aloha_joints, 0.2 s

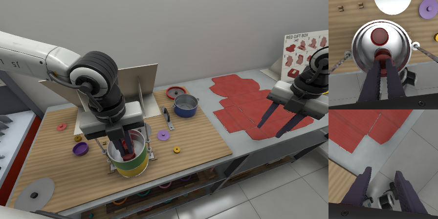R joints 103 47 -107 87 -81 84 -110, 517 -289 141, 0 0 -100, -54 -84 0, 49. L joints 121 47 -117 132 -77 73 109, 323 175 152, 0 -1 -100, 51 -86 0, 12. Torso joints 359. Base. Head 13 45. Camera 149 18 530, 69 15 -71, 22 -98 0
[2.110, 0.820, -2.047, 2.312, -1.336, 1.282, 1.901, 0.09, 1.802, 0.827, -1.860, 1.521, -1.411, 1.464, -1.912, 0.39, 0.359, 0.000, 0.000, 0.000, 0.220, 0.785]

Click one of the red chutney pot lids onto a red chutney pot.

[2.089, 0.821, -2.062, 2.309, -1.366, 1.269, 1.902, 0.00, 1.801, 0.827, -1.860, 1.520, -1.411, 1.464, -1.912, 0.39, 0.359, 0.000, 0.000, 0.000, 0.219, 0.785]
